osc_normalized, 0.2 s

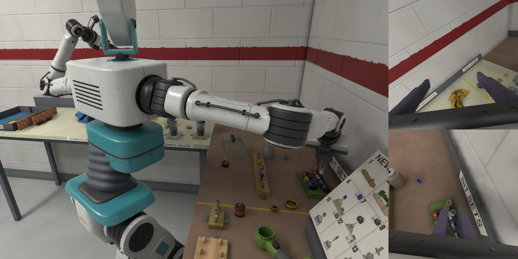R 527 -550 98, 55 9 -83, 15 -99 0, 21. L 359 481 467, 88 15 -45, 4 -97 -25, 128. Base. Camera -379 -713 564, 69 62 -38, 66 -75 -2

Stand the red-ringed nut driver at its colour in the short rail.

[-0.192, 0.143, 0.073, 0.000, 0.000, 0.000, 0.66, 0.000, 0.000, 0.000, 0.000, 0.000, 0.000, -1.00, 0.000, 0.000, 0.000]
